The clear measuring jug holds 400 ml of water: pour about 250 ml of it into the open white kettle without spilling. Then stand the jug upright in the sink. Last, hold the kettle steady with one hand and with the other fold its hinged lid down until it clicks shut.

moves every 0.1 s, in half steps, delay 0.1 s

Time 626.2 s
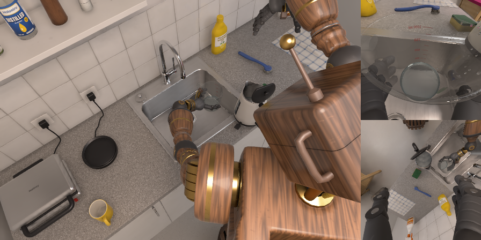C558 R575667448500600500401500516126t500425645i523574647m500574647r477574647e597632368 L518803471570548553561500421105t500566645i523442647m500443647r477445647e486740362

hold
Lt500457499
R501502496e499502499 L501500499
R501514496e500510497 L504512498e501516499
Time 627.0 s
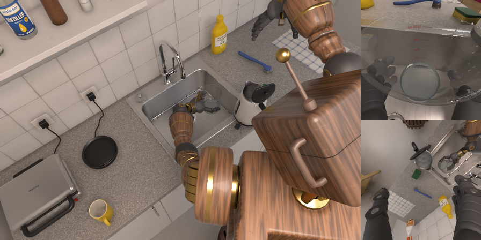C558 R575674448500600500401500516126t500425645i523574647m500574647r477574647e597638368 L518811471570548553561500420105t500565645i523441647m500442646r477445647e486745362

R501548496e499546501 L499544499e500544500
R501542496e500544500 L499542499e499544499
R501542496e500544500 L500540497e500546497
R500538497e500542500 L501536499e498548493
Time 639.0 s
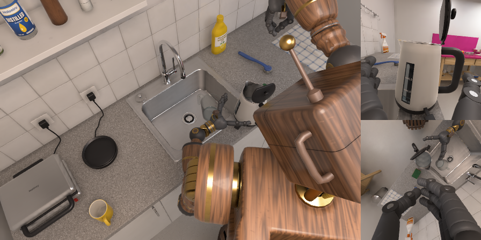C558 R574666447500600500401500515000t500492645i523502646m500506647r477502646e596632368 L548769430585488551552500414126t500591635i523411637m500411637r477411637e488758317

hold
L503500500t500498502m500501501r500501501
R501500499 L506498503t500496502i500501500r500502501
L510496504t500491505i500504502m500504502r500505502
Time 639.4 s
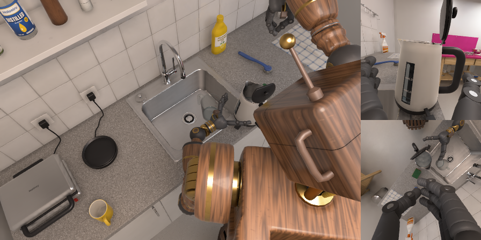C558 R575666448500600500401500516000t500492645i523502646m500506647r477502646e597632368 L548770430585488551551500414126t500590636i523411637m500411637r477411638e489758317

L520494510t500498501i500503502m500503502r500502502
R499500499 L529494518r500501501
L539492525
R500500500t500503499m500496499 L547492529
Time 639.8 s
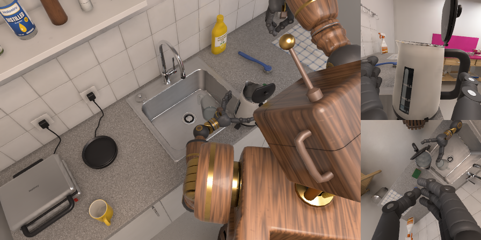C558 R574666448500600500401500516000t500492645i523502646m500506647r477502646e597631368 L553769434585488551551500414126t500587638i523414639m500414639r477414639e492758320

L548490527
R500498497 L544492523500500500500
L532494521
L525496517
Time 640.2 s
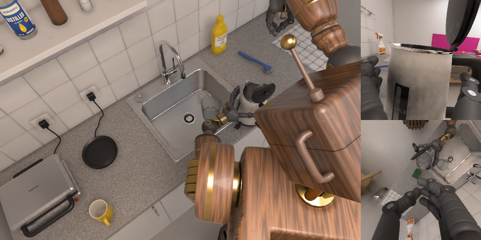C558 R575666447500600500401500516000t500492645i523502646m500506648r477502646e597633368 L564767439585488551551500414126t500587638i523414639m500414639r477414639e501758326

Rt500502499 L517496511
L512498505
L506498503
R499498499
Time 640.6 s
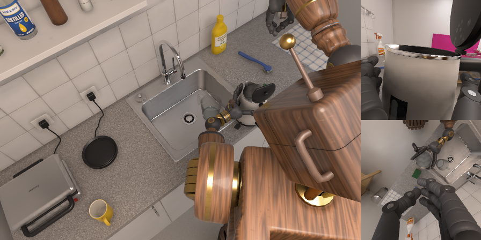C558 R575666448500600500401500516000t500492645i523502646m500506648r477502646e597632368 L567767442585488551551500414126t500587638i523414639m500414639r477414639e505757329

hold
R500500500 Lt500496503i500502502m500504503r500504503
Lt500495503i500503502m500505503r500505503
Lt500495503i500504502m500505503r500505503
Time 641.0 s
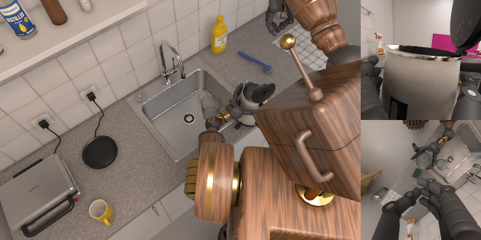C558 R574666448500600500401500516000t500491645i523502646m500506648r477502646e597632368 L567766442585488551551500414126t500586638i523415640m500416640r477415640e505757329

Lt500494503i500504503m500505503r500506503
Lm500504503r500505503
Lt500497502i500502502m500504502
R500498497 Li500505503m500505503r500503502
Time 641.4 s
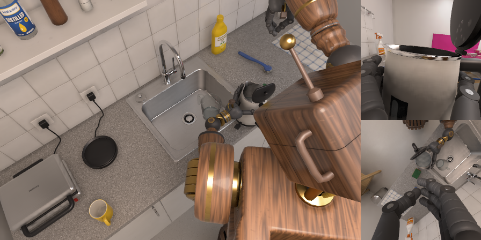C558 R574666447500600500401500515000t500491645i523502646m500506648r477502646e596632368 L567766442585488551551500414126t500581641i523419642m500421644r477422644e505757328

L503500500t500498501i500506503m500506502r500501500
Lt500497502i500506503r500499500
Lt500496502i500505502m500504501
R501500499 Lt500497502i500504502m500506501
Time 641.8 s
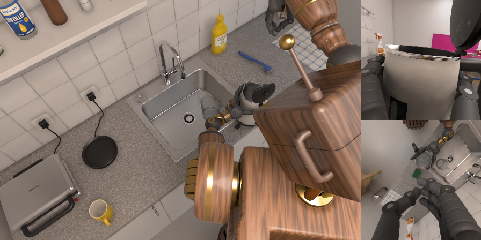C558 R574666448500600500401500516000t500491645i523502646m500506648r477502646e596632368 L567766442585488551551500414126t500579643i523424645m500427646r477421644e505757329

Rt500503499 Lt500496502i500504501m500501501
Lt500496501i500506500r500501500
R499498499 L500500500t500496501i500505500
Rt500502499 Li500504500m500501500
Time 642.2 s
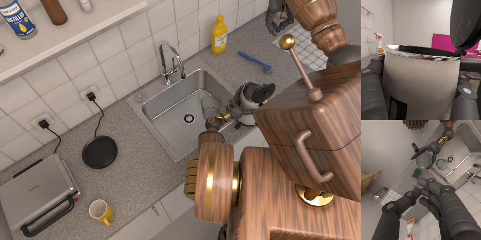C558 R574666448500600500401500516000t500492645i523502646m500506648r477502646e597632368 L567766442585488551551500414126t500575645i523430647m500427646r477420644e505757329

Lt500497500i500505500m500501500
Lt500500499i500505500
Lt500501500i500505500
Lt500489504i500506502m500507503r500506503
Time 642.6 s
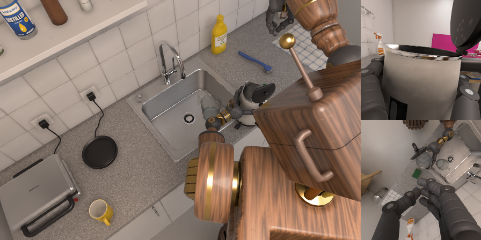C558 R575666448500600500401500516000t500491645i523502646m500506648r477502646e597632368 L567767442585488551551500414126t500573645i523434646m500427646r477420643e505757329

R500498497t500503499 L500498497t500474506i500513503m500515504r500513505
Lt500462505i500519504m500521505r500520506
Li500520503
L499498499t500466504i500522503m500519504r500517506
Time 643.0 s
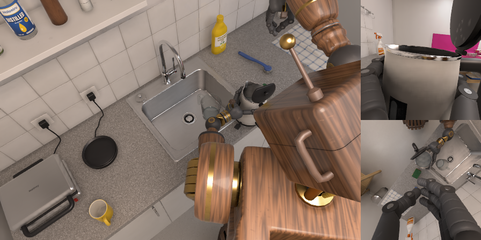C558 R575666447500600500401500516000t500491645i523502646m500506648r477502646e597632368 L567767442585488551551500414120t500568646i523435647m500430647r477425645e505757329

R500500500 Lm500520504r500515505
hold
Rt500502499
L500498500
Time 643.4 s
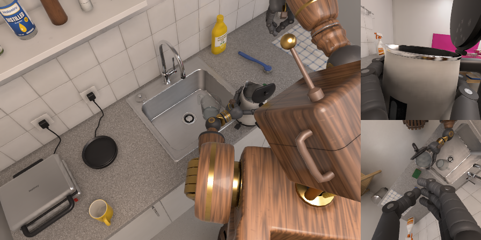C558 R575666448500600500401500516000t500491645i523502646m500506648r477502646e597632368 L567767442585488551551500414119t500568646i523435647m500431647r477425645e505757329

hold
hold
hold
hold
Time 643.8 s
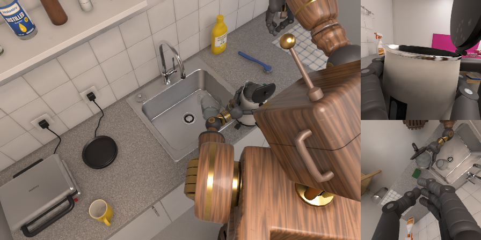C558 R574666448500600500401500515000t500491645i523502646m500506648r477502646e597632368 L567767442585488551551500414119t500568646i523435647m500431647r477426645e505757329

R497498497t500503499 L496498499
R499498499 L497498497
L499498499
hold
